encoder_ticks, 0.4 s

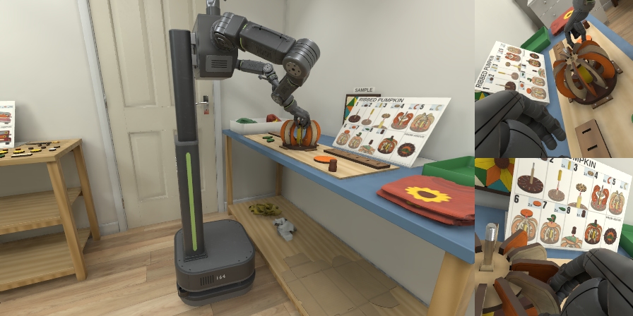R joints 58 49 -103 121 6 -75 132, 448 -151 929, 21 28 -94, 86 -51 3, 13, tips 12 27 104, 20 52 105, 5 53 105, -9 34 49, -19 34 44. L joints 85 64 -98 104 108 -47 -41, 486 213 1060, 0 0 -100, -33 94 0, 14, tips 13 -26 105, 20 -53 105, 5 -53 105, -8 -34 56, -18 -33 50. Torso joints 860. Base. Camera -162 -1119 1088, 26 92 -28, 96 -28 -1
2708,2610,879,3425,2114,1194,3548,13,12,27,104,20,52,105,5,53,105,-9,34,49,-19,34,44,3013,2775,930,3237,3275,1510,1586,14,13,-26,105,20,-53,105,5,-53,105,-8,-34,56,-18,-33,50,860,0,0,2048

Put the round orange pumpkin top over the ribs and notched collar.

2768,2680,880,3502,2172,1197,3496,14,12,26,104,20,53,105,5,53,105,-9,35,54,-17,33,49,3012,2776,930,3238,3275,1511,1586,15,12,-25,105,20,-54,105,5,-53,105,-8,-34,56,-18,-33,50,860,0,0,2048
